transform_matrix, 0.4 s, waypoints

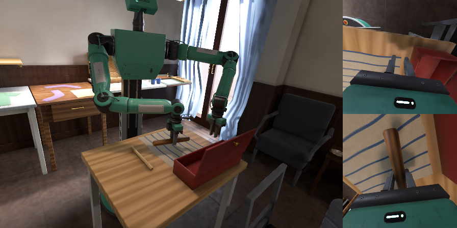R 530 92 72, 0 0 -100, 100 -2 0, 29. L 555 351 93, 1 0 -100, 97 24 1, 24. Base. Camera 1326 -336 605, -83 42 -38, 41 91 9
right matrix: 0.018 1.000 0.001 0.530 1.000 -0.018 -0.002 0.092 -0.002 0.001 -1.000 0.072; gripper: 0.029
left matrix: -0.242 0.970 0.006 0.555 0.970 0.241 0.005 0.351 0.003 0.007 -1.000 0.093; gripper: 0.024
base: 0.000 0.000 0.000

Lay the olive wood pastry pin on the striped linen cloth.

right matrix: -0.221 0.975 -0.002 0.512 0.975 0.221 0.002 0.149 0.003 -0.002 -1.000 0.043; gripper: 0.000
left matrix: -0.241 0.970 0.006 0.555 0.970 0.241 0.005 0.351 0.003 0.007 -1.000 0.092
